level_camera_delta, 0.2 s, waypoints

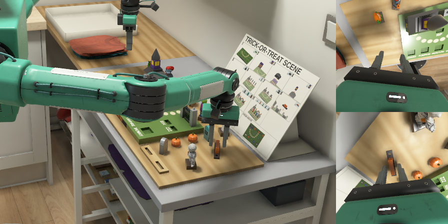R 197 863 1508, 1 100 0, -99 1 10, 30. L -108 725 1970, 0 100 0, 3 0 -100, 48. Base. Camera 1709, 2 45 89, 100 -5 0

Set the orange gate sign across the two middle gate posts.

R500512500500500501500 L499500499 B500500500
